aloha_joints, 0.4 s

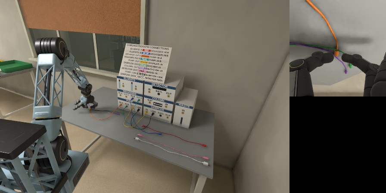R joints -19 31 -7 112 31 18 -120, 741 192 43, 33 18 -93, -29 95 8, 18, tips 0 -22 158, 30 125 157, 0 19 160, -30 125 157. Torso joints 396. Base. Camera -340 -492 774, 88 13 -45, 16 -99 4
[-0.338, 0.543, -0.127, 1.953, 0.541, 0.317, -2.102, 0.12, 0.000, -0.022, 0.158, 0.030, 0.125, 0.157, 0.000, 0.019, 0.160, -0.030, 0.125, 0.157, 0.396, 0.000, 0.000, 0.000]

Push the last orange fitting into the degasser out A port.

[-0.261, 0.541, -0.055, 1.962, 0.543, 0.322, -2.194, 0.12, 0.000, -0.022, 0.158, 0.030, 0.125, 0.157, 0.000, 0.020, 0.160, -0.030, 0.124, 0.157, 0.396, 0.000, 0.000, 0.000]
